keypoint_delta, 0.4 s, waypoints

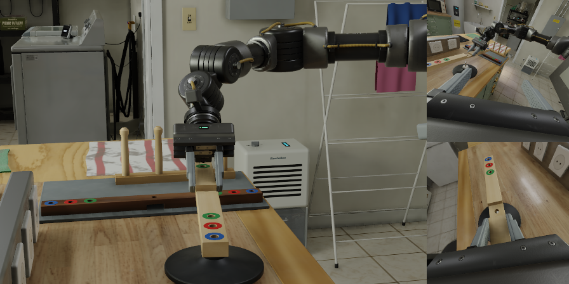R -13 344 1085, 5 62 -78, -100 0 -6, 36. L 332 190 870, -52 24 82, 84 -4 54, 110. Camera 1389, 0 24 97, 100 0 0

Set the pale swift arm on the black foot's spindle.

R498520471511501508532501499 L501500500
